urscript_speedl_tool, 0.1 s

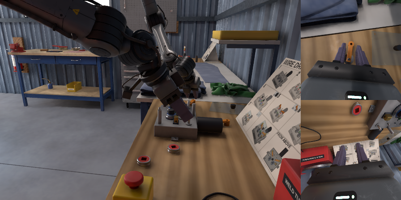R 89 202 517, 58 79 21, -14 -16 98, 34. L 209 304 1006, 30 78 56, 88 1 -48, 32. Base. Camera 359, 0 31 95, 100 0 0

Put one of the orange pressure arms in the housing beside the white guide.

speedl(in_tool([0.000, 0.000, 0.000, 0.00, 0.00, 0.00]), a=5) # right
rq_move(163) # right
speedl(in_tool([-0.040, 0.000, 0.046, 0.00, 0.00, 0.00]), a=5) # left
rq_move(168) # left
set_base([0.000, 0.000, 0.00])
